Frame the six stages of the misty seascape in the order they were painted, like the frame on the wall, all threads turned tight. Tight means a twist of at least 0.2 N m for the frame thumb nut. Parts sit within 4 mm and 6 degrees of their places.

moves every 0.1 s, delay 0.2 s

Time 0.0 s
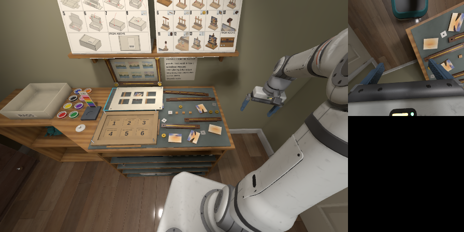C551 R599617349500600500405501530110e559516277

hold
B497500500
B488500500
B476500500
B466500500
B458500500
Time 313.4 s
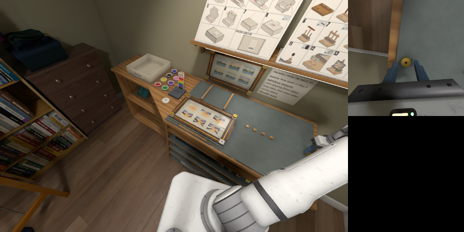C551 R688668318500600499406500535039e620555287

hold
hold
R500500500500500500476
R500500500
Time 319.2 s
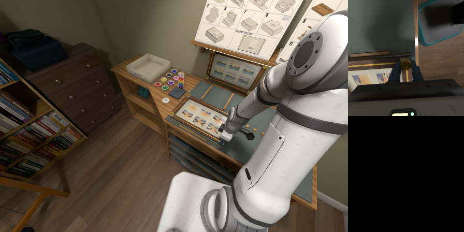C551 R568661334500600501434500425024e557521291

R500500499500555500500
R500500499499555501500
R500500499500555501500
R500500499500555500500
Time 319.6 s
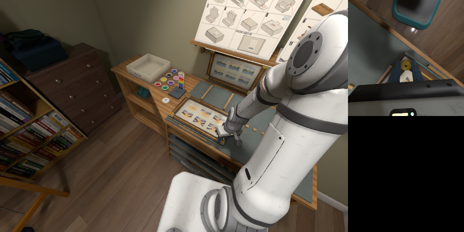C551 R568661334500600500400500498024e557521291

R500500499500555501500
R499500499500556501500
R499500499500556500500
R499500499500555501500
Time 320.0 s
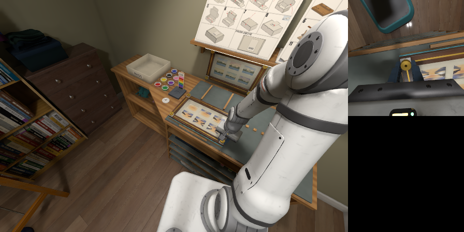C551 R569661334500600500431500572024e557521291

R499500499500555501500
R499500499500555501500
R499500499500555501500
R499500499500555501500
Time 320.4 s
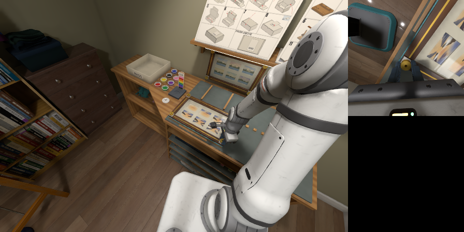C551 R569661334500600500508500600024e557521291

R499500500500555500500
R499500500500555500500
R500500500500555501500
R500500500500552501500
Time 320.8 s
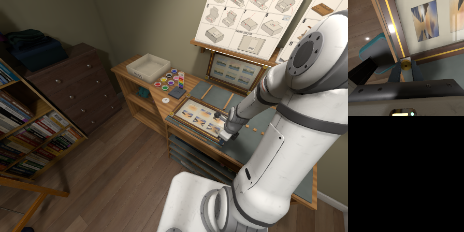C551 R569661334500600500579499562024e557521291

R500500500500532500500
R500500500500511500500
hold
hold
